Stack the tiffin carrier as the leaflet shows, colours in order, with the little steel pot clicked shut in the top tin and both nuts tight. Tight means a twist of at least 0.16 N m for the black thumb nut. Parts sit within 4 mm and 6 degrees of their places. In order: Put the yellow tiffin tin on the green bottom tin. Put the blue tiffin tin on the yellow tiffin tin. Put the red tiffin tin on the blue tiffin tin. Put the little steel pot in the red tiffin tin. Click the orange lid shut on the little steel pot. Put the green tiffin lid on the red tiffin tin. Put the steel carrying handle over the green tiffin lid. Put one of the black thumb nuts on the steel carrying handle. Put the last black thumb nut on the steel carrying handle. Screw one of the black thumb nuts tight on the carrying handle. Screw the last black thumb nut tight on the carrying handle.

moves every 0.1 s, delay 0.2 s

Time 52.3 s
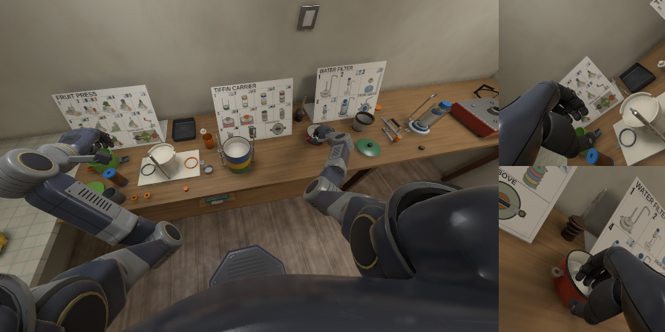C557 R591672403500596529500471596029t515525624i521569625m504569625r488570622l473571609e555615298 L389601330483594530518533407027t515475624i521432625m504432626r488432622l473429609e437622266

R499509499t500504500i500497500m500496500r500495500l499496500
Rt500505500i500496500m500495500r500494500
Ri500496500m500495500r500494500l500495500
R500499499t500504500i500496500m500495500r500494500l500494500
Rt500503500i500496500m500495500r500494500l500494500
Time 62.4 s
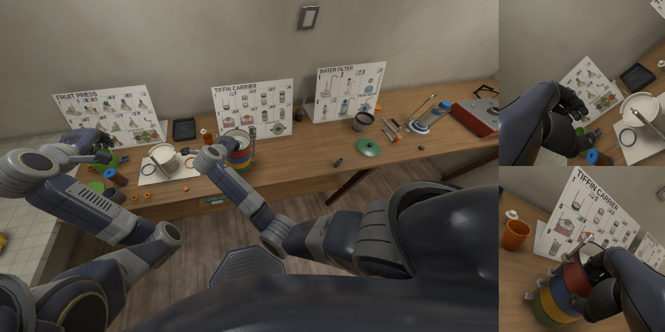C557 R475642359509597523522475595024t517527624i521568625m504564625r488567622l472568609e520623271 L389601330484594530518533407027t515475624i521432625m504432626r488432622l473429609e438622266

R501491499m500501500
R501482499
R501471498
R501462498
R501458499
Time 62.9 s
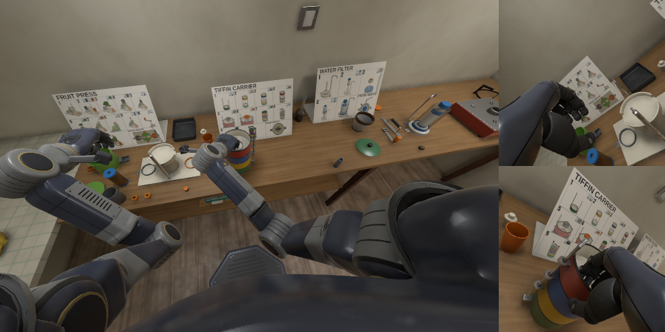C557 R475638359509597523522475595027t515526624i521568625m504567625r487568622l472570609e520622271 L389601330483594530518533407027t515475624i521432625m504432626r488432622l473429609e438622266

R502459500
R502464499
R501471499
R501479500
R501487499
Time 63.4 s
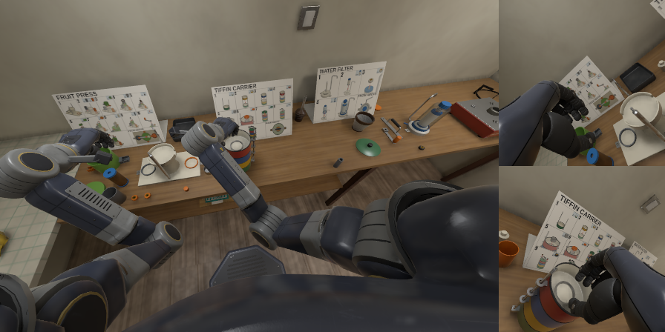C557 R475617359509597523522476595027t515526624i521568625m504567625r487568622l472570609e513617276 L389601330484594530518533407027t515475624i521432625m504432626r488432622l473429609e438622266

R501493499
hold
hold
hold
Rt499499501i500502501
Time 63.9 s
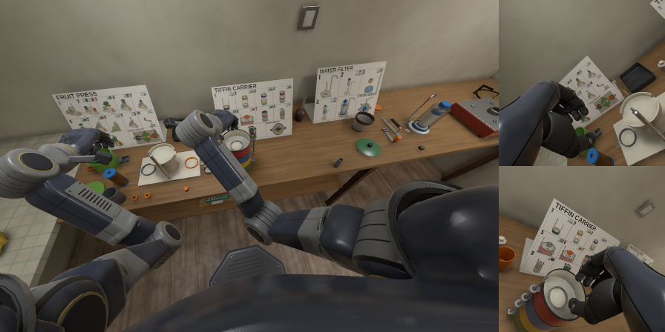C557 R475611359509597523522475595027t515526624i521568625m504567625r487568622l472570609e510615278 L389601330484594530518533407027t515475624i521432625m504432626r488432622l473429609e438622266

Rt499491502i500511503m500507502r500496497l500499500
Rt499478502i501520502m501519503r501481485l503486495
Rt500469499i502530499m502529501r502471464l507471479
Rt501472496i502526496m502529498r502479455l506471461
Rm501520497r501493463l503487461
Rt500493498r500502482l500498477
Rl500500492
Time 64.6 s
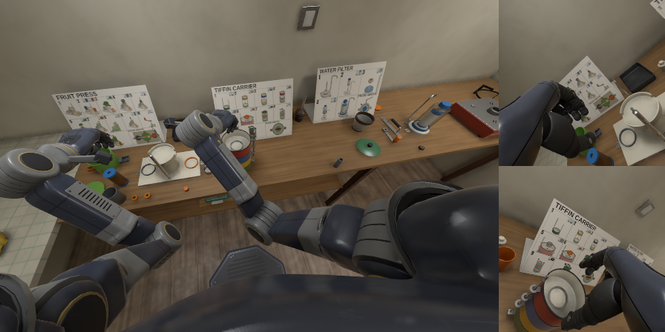C557 R475611359509597523522475595089t515495625i523600626m506597627r490539585l479541586e510615278 L389601330484594530518533407027t515475624i521432625m504432626r488432622l473429609e438622266

Rr500500498l501500498
Rl501500498
hold
Rl500500498
Rl500500498
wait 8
R496501499500497500500t500511501i500497499m500493500
R489503500500493499500t500517501i500491499m500487500
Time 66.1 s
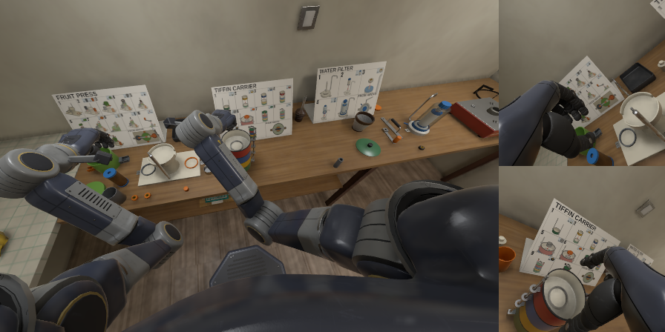C557 R475611359509597523522475595096t515488623i523601626m506606625r490540566l479539560e510615278 L389601330484594530518533407027t515475624i521432625m504432626r488432622l473429609e438622266

R480505500500489498500t500515501i500490500m500487500
R473506500500486497500t500506500m500488500
R470509500500484497500t500503500i500494500m500495500e495498498
R470511500501483497500t500504500i500499500m500499500
R473514500501482497500t501512500i500496500m500497500r500501498l500501498
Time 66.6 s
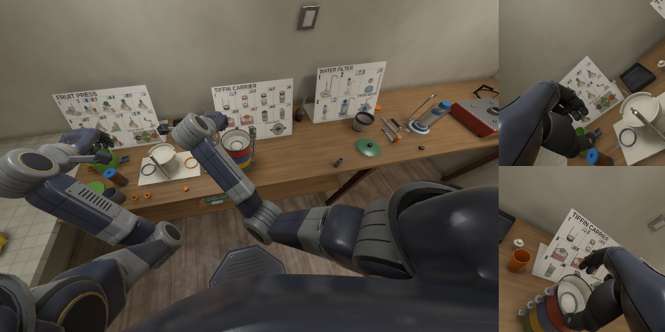C557 R466613359509597524506475597072t515504624i523592626m506591625r490540566l479539560e509614278 L389601330483594530518533407027t515475624i521432625m504432626r488432622l473429609e438622266

R477517500500482497500t500503500i500499500m500498500r500501500l500500499
R482521500500482497500t500497500i500498500r500500501
R485524500501482497500
R489527500501482497500
R493529499500482497500
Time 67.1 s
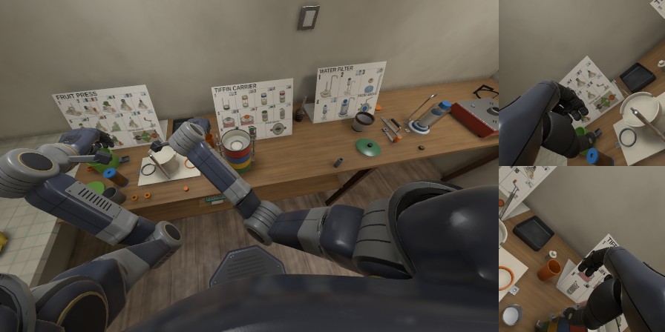C557 R450624360506596527468476592064t515509624i523588625m506587625r490540566l478539559e511616278 L389601330483594530518533407027t515475624i521432625m504432626r488432622l473429609e438622266

R496532499500482497500
R499535500500482497500
R501536499500482497500
R502536499500482497500
R502534499501483497500
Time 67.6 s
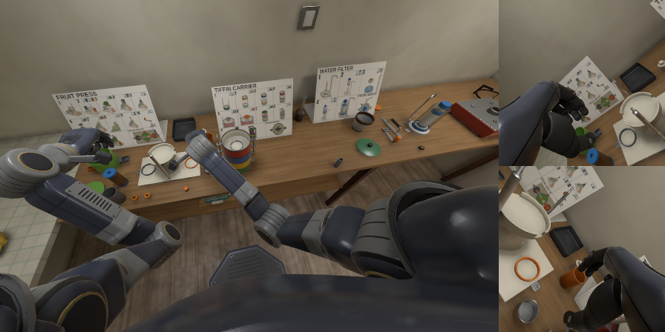C557 R447640361504596529439479577066t515507624i523587625m506587625r490540566l478539559e517619277 L389601330484594530518533407027t515475624i521432625m504432626r488432622l473429609e438622266

R502532499501485498500
R502527499500487498500
R502521499500490498500
R501513499500493499500
R501508499500495499500
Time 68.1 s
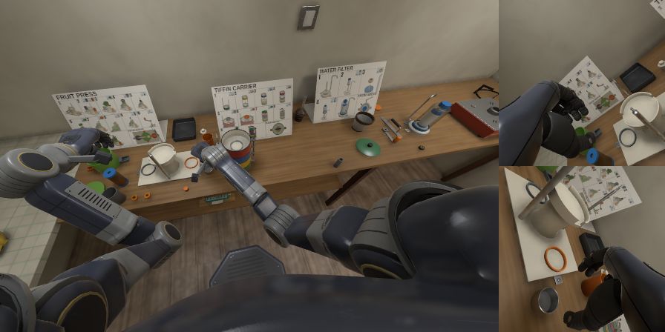C557 R447658360500595530418483554066t515507624i523587625m506587625r490540566l478539559e524622278 L389601330484594530518533407027t515475624i521432625m504432626r488432622l473429609e438622266

R501503499
R501501499
hold
hold
hold
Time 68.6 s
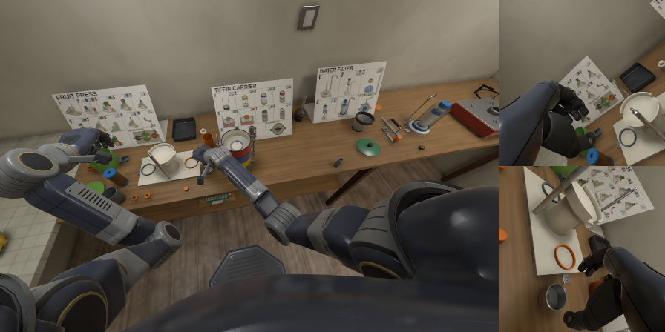C557 R447663360500595530414485548066t515507624i523587625m506587625r490540566l478539559e525622279 L389601330483594530518533407027t515475624i521432625m504432626r488432622l473429609e438622266

hold
R500498499
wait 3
R501506499
R501514499
R501521499
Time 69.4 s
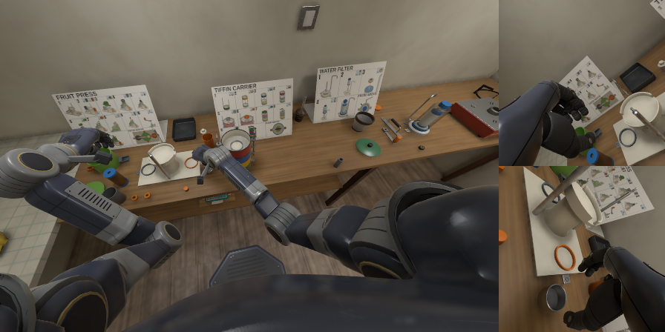C557 R446663360500595530414485548066t515507624i523587625m506587625r490540566l478539559e524622279 L389601330484594530518533407027t515475624i521432625m504432626r488432622l473429609e438622266

R502524499
R502521499500500501500
R501517499
R501512499
R501508499t500504500i500496500m500496500
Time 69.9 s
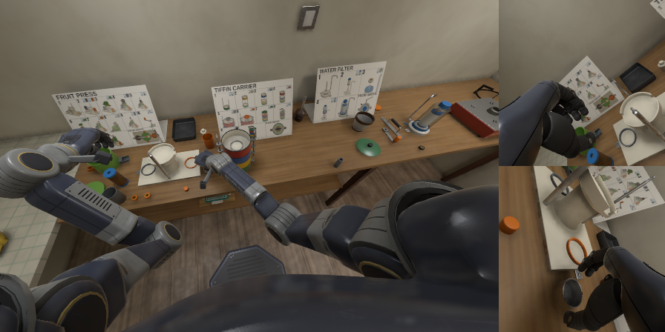C557 R447674360499595530414485548066t515507624i523587625m506587625r490540566l478539559e525622279 L389601330484594530518533407027t515475624i521432625m504432626r488432622l473429609e438622266

R501504499t500512500i500489500m500488500
Ri500489500m500488500
Rt500511500i500489500m500489500
Rt500502500i500499500m500499500r500500499
Rt500506499i500499499m500498499r500500498l501501499
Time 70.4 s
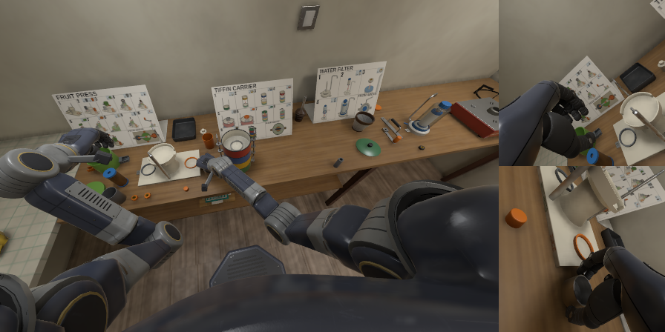C557 R447678360499595530414484548047t515516624i523578626m506577625r490540566l478539559e524622279 L389601330483594530518533407027t515475624i521432625m504432626r488432622l473429609e438622266

Rt501512498i500497499m500496498r500500497l501500497
Rt501512498i500495499m500494498r500500497l501500497
Rt501514497i500492499m500491498r500500497l501500497
Ri499492499r500500497
Rt500513498r500500497l500500498
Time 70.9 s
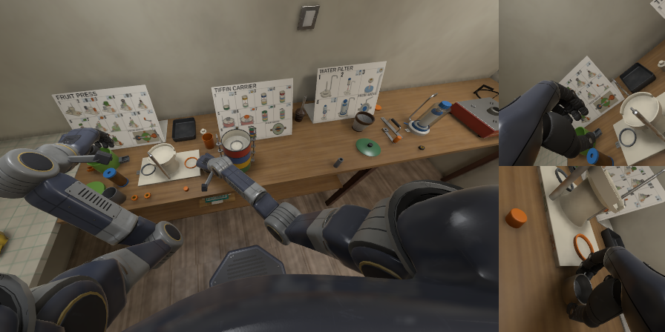C557 R447678360499595530414484548043t515519624i524576625m506576625r490540563l479539557e524622279 L389601330484594530518533407027t515475624i521432625m504432626r488432622l473429609e438622266

R501498499t500514498r500500497l500500498
R501491499l500501498
R501482499r500501497l500501498
R502474497
R504468495
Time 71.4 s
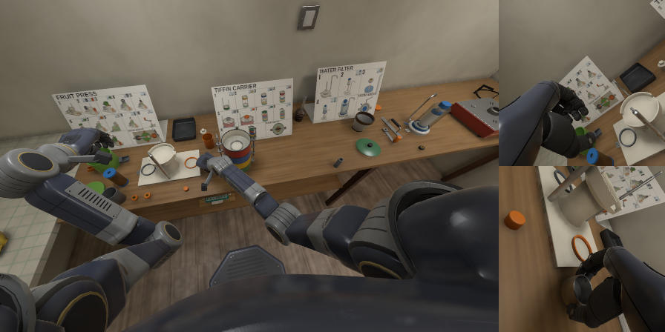C557 R447675360499595530414484548042t515518624i523574625m506575625r490540559l479540553e525622279 L389601330484594530518533407027t515475624i521432625m504432626r488432622l473429609e438622266

R506462491500501499500i500494499r500501499l500501499
R509459488
R512456484500501500500
R514455482500502500500r500501499
R514454482
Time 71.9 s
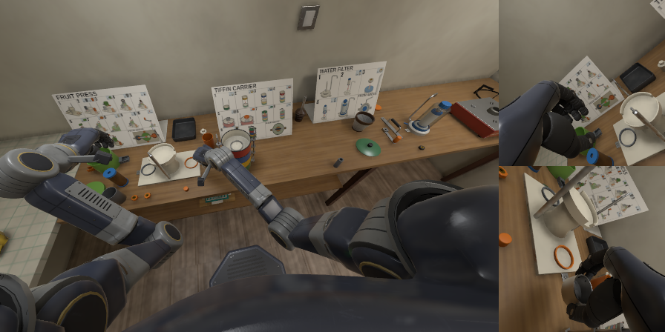C557 R450656356500595530414484549042t515518624i524574625m506575625r490541557l478541551e527624276 L389601330484594530518533407027t515475624i521432625m504432626r488432622l473429609e438622266

R515454483500501500500
R518455488
R521457495499502500500e493497504
R525461504
R527467512500502500500
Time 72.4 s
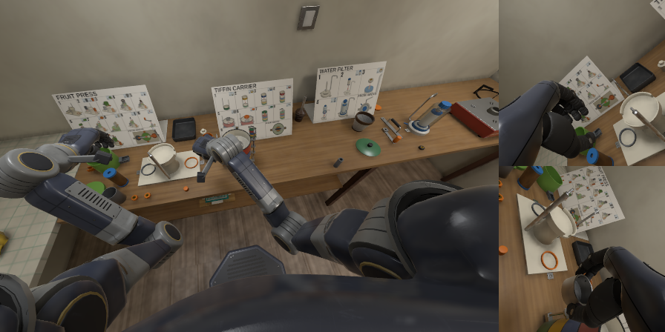C557 R459631348500595531416484551042t515518624i524574625m506575625r490542556l478541551e529625274 L389601330484594530518533407027t515475624i521432625m504432626r488432622l473429609e438622266

R530474522500502500500
R531481528
R530487531500501500500
R527492530500502500500
R523494526
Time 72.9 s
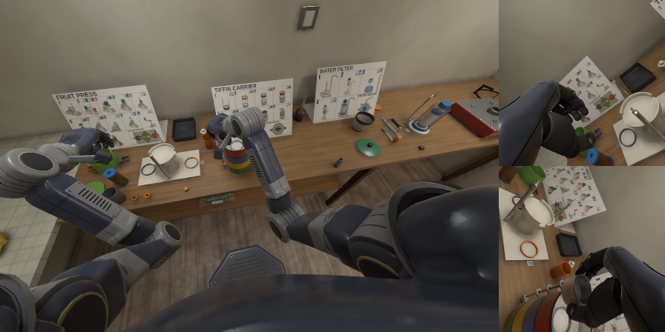C557 R476616360501595530417484554042t515518624i524574625m506575625r490542556l478541551e526621283 L389601330483594530518533407027t515475624i521432625m504432626r488432622l473429609e438622266

R518496521
R513497514
R508498508
R504499503
R502499500500501500500
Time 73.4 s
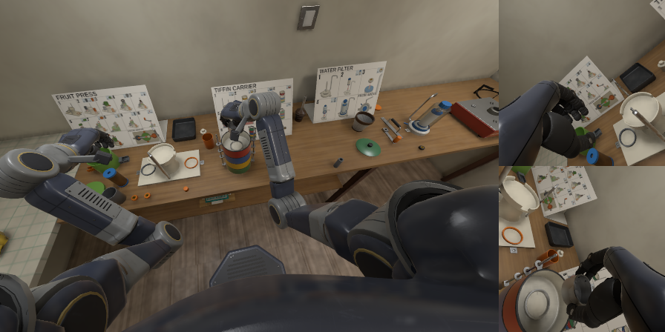C557 R484614370501595530418484555042t515518624i524574625m506575625r490542556l478541551e527618288 L389601330483594530518533407027t515475624i521432625m504432626r488432622l473429609e438622266

hold
R500499499
R500501499
R500507499
R501515499
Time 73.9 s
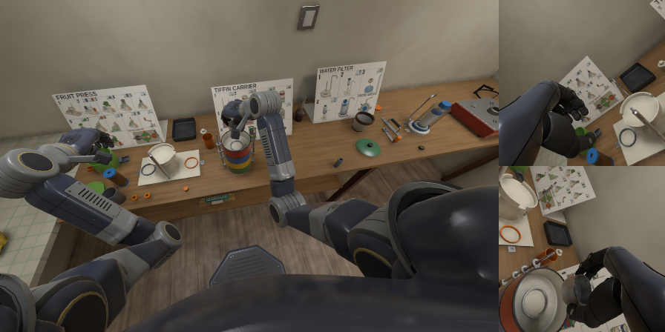C557 R484614371502595530418484556042t515518624i524574625m506575625r490542556l478541551e527618289 L389601330483594530518533407027t515475624i521432625m504432626r488432622l473429609e438622266

R501523499
R501529499
R500531499t502515497i499494499r499501500l500501500
R500530499
R500526499
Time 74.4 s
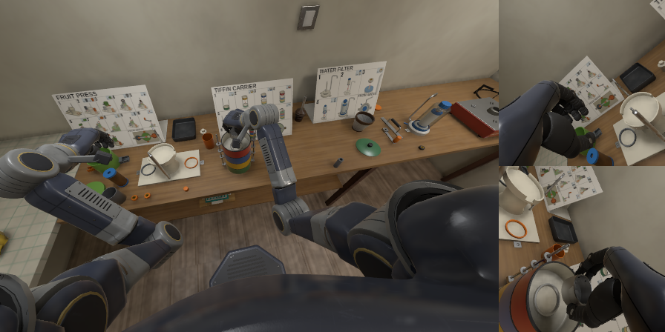C557 R484626371502595530418484556042t515518624i524574625m506575625r490542556l478541551e530621284 L389601330483594530518533407027t515475624i521432625m504432626r488432622l473429609e438622266

R501521499
R501515499
R501511499
R501508499
R501507499t500511498i499495499m500495499
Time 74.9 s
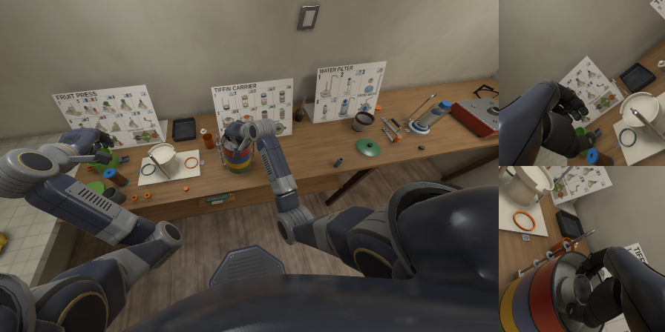C557 R484638371502595530418484556042t516518624i524574625m506575625r490543556l478542551e533624279 L389601330483594530518533407027t515475624i521432625m504432626r488432622l473429609e438622266

R501504499t500504500i500498500m500498500
Rt500499500i500501500m500501500
Rt500498500i500502500m500502500
R501502500500499500500t501497500i500503500m500503500
Rt501495500i500504500m500504500
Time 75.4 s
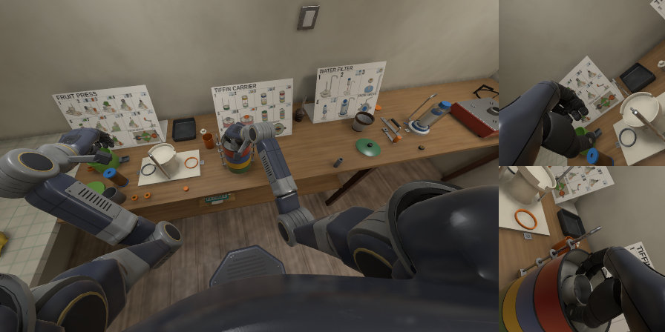C557 R484640371502595530418484556044t516517624i524576625m506577625r490543556l478542551e533624278 L389601330483594530518533407027t515475624i521432625m504432626r488432622l473429609e438622266

Rt500491500i500507500m500507500r500498503l501498503
Rt499490500m500505500r501497504l500499503
Rt499490500r500498506l500499504
hold
Rt500498500l501498504
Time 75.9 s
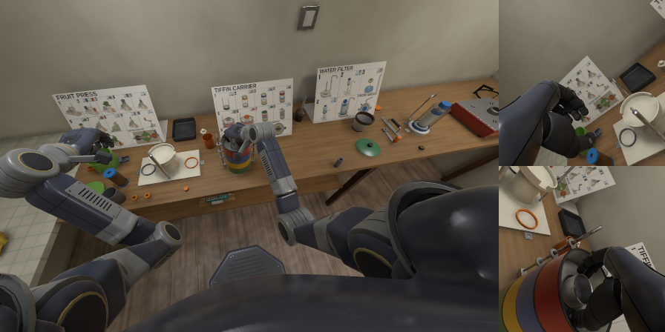C557 R484641371501595530418484555061t515508624i524584625m506584625r490540561l478541554e533624278 L389601330483594530518533407027t515475624i521432625m504432626r488432622l473429609e438622266

R501494498r500500502
R501486498t500500501r500500502l501499503
R501475499t500502500r500500502
R502465500500501500500t500503500r500500502
R509459501499504501500t500498500i500506500m500505500
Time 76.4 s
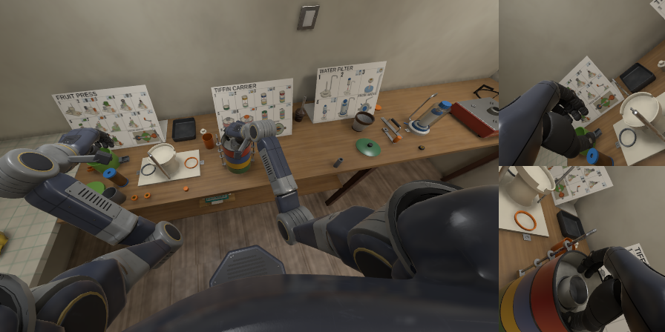C557 R484637371501595530418484555063t515506624i524584625m506584625r490540564l479539559e533624278 L389601330483594530518533407027t515475624i521432625m504432626r488432622l473429609e438622266

R519460504498508501500
R531465507498511502500i500504500m500504500e492491516
R541471510497515503500
R546477512496517503500
R548480512496518502500
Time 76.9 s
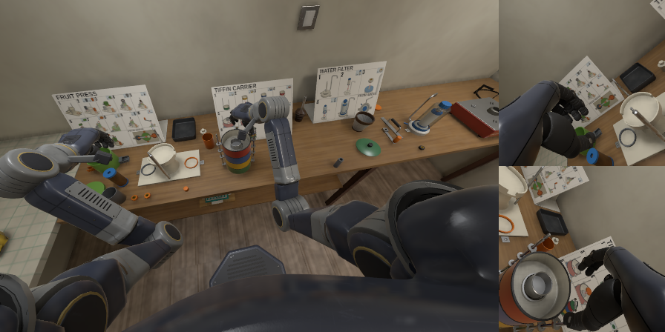C557 R497615374503596526429483569069t515505625i524589625m506589625r490540566l479539559e529619288 L389601330484594530518533407027t515475624i521432625m504432626r488432622l473429609e438622266

R550485512497518502500
R550490513497518503500
R551494513496518503500
R552497513496518502500
R552499513497518502500
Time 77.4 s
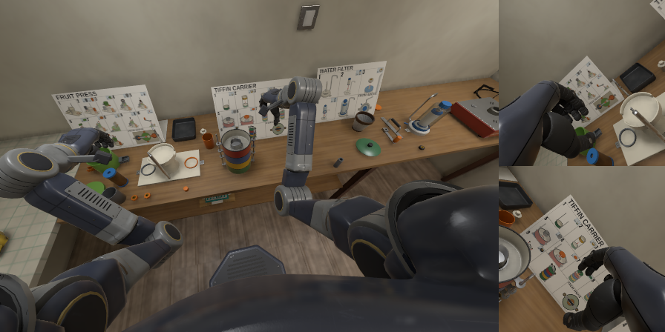C557 R522608381505598519455485588069t515505625i524589625m506589625r490540566l479539559e531616294 L389601330483594530518533407027t515475624i521432625m504432626r488432622l473429609e438622266

R551499513497518503500
R552499513497518503500
R552499513497517502500
R552500513497517502500
R551499513497518502500e511484518
